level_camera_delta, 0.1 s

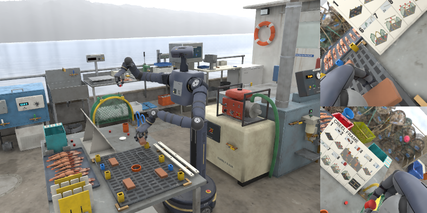R -360 403 1998, 0 100 0, -81 0 -59, 5, tips 15 33 124, 15 61 125, 7 45 64, -10 41 58, -22 41 52. L -161 734 1584, 0 100 1, 95 0 31, 39, tips 15 -20 124, 23 -74 126, 7 -74 126, -10 -43 56, -22 -41 51. Base. Camera 829, -1 29 96, 100 3 0

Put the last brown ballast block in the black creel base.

R500500500500500500495t500507498i501492498m500500500r500500500l501499500 L503496450500488500485t503470491i499516496m499514494r500501500l501501501 B500500500
